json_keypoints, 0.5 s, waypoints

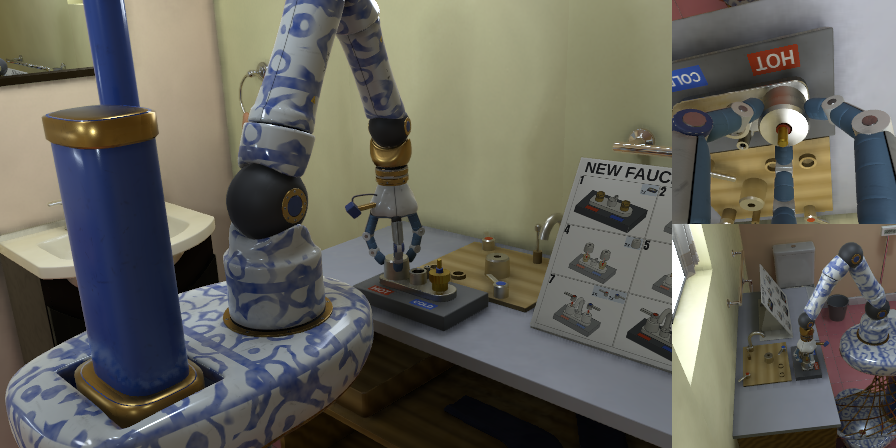R 408 83 78, 0 -1 -100, 66 75 0, 42, tips 0 -28 146, 24 14 146, -26 15 146. Base. Camera -497 -747 539, 64 70 -30, 72 -69 -7
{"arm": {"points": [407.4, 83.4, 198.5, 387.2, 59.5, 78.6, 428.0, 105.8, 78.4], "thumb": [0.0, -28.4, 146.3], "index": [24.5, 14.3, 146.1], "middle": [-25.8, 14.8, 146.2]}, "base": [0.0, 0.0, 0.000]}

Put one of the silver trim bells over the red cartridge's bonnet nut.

{"arm": {"points": [407.9, 84.1, 226.0, 382.5, 54.3, 106.2, 433.8, 112.5, 105.9], "thumb": [0.0, -39.6, 146.7], "index": [33.1, 19.3, 146.3], "middle": [-34.4, 20.0, 146.5]}, "base": [-0.1, 0.1, 0.000]}
